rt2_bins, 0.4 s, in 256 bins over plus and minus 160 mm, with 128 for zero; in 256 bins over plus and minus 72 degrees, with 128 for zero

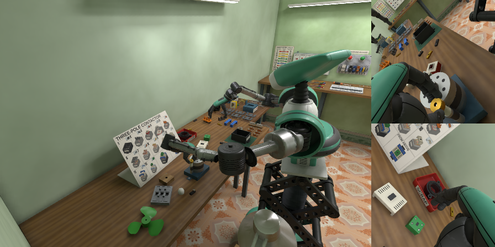R 493 -170 1008, 1 0 -100, 94 34 0, 88, tips 15 -5 125, 24 98 125, 7 98 126, -10 40 66, -21 39 59. L 507 232 917, -2 -18 -98, 33 93 -18, 15, tips 16 -31 123, 24 -61 125, 10 -62 127, -10 -43 56, -22 -42 51. Base. Camera 112 1028 1578, 42 -79 -44, -89 -45 -4

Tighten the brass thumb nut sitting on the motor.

0 128 128 128 128 128 128 21 128 128 128 128 128 128 128 128 128 128 128 128 128 128 128 129 128 128 128 124 106 254 129 128 129 128 128 128 127 129 127 128 128 128 128 128 128 128 128 128
